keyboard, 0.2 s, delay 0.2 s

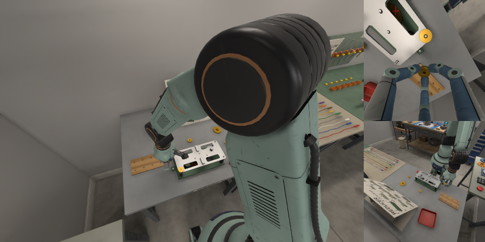R -70 610 280, 1 100 -1, -79 0 -61, 19, tips 0 -18 146, 16 9 146, -14 9 146. Base. Camera 715, 0 76 65, 100 0 0

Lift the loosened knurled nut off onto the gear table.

> a9 f22 s14 e22 x15
